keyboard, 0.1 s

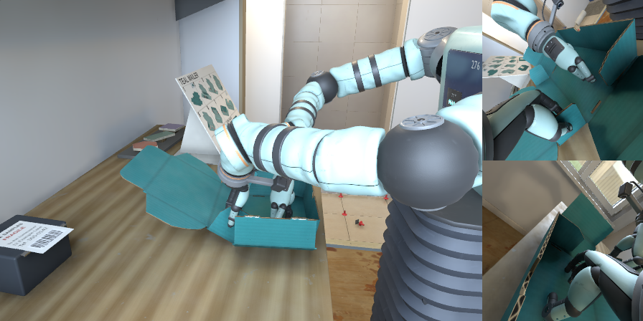R 89 415 690, 0 100 -1, -41 -1 -91, 29, tips 17 11 91, 13 68 92, 5 36 63. L -16 363 631, -22 97 -11, -10 -13 -99, 0, tips 12 -34 103, 16 -44 104, 1 -43 104. Base. Camera 416, 0 35 94, 100 0 0

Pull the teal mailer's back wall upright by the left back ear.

R> z3 index 0 -1 0 L> d7 f3 j1
